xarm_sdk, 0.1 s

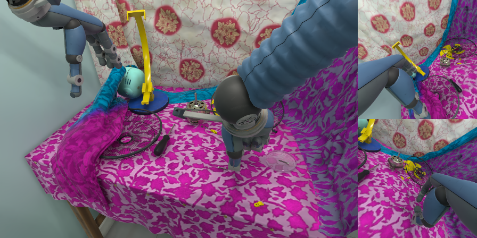R 663 -114 50, 1 -1 -100, 99 -10 1, 5, tips 29 53 176, 33 97 179, 10 70 119, -18 65 106. L 665 304 267, 0 0 -100, -100 0 0, 154, tips 26 17 196, 37 -167 198, 7 -168 200, -22 -169 194. Camera 162 -176 543, 74 35 -58, 36 -93 -9
right.set_servo_cartesian([663.2, -114.3, 49.8, 179.4, 0.4, 84.0])
right.set_gripper_position(27)
right.move_thumb(29.2, 53.0, 175.8)
right.move_index(32.9, 97.3, 178.8)
right.move_middle(10.2, 70.1, 119.5)
right.move_ring(-18.3, 64.6, 106.4)
left.set_servo_cartesian([664.7, 303.5, 267.4, 179.8, 0.0, -90.0])
left.set_gripper_position(850)
left.move_thumb(26.4, 17.3, 196.4)
left.move_index(37.1, -167.1, 198.5)
left.move_middle(7.1, -167.7, 199.6)
left.move_ring(-22.1, -168.6, 193.7)

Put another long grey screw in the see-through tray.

right.set_servo_cartesian([648.6, -84.9, 47.4, 179.9, 0.0, 86.2])
right.set_gripper_position(26)
right.move_thumb(29.2, 53.1, 175.8)
right.move_index(31.7, 97.3, 178.8)
right.move_middle(10.1, 70.1, 119.5)
right.move_ring(-18.3, 64.9, 106.3)
left.set_servo_cartesian([664.7, 303.5, 267.5, 180.0, 0.0, -90.0])
